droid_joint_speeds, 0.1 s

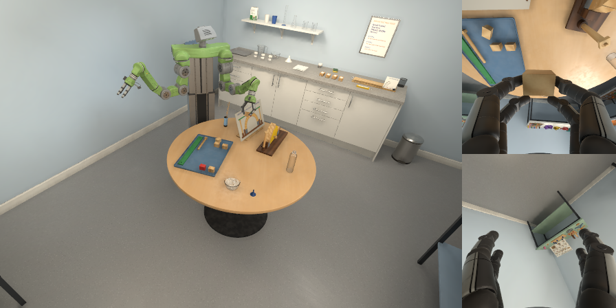R joints 70 8 70 74 128 137 67, 271 -723 449, 24 -65 -72, 94 -3 34, 126, tips 18 -74 147, 18 74 147, -18 74 147, -18 -74 147. L joints 14 3 84 40 77 -140 -77, 605 221 348, 36 -28 -89, 62 79 0, 41, tips 18 28 147, 18 -29 147, -18 -22 146, -18 23 146. Torso joints 714. Base. Camera 2290 -527 1332, -74 28 -61, 31 95 6

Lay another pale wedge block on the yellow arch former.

[0.01, 0.11, -0.14, -0.06, 0.08, -0.11, 0.07, 0.00, 0.000, 0.000, 0.000, 0.000, 0.000, 0.000, 0.000, 0.000, 0.000, 0.000, 0.000, 0.000, -0.09, 0.02, -0.01, 0.01, -0.07, 0.01, 0.05, 0.79, 0.000, 0.000, 0.000, 0.000, -0.014, 0.000, 0.000, -0.015, 0.007, 0.000, 0.014, 0.007, 0.000, -0.020, 0.236, 0.12]
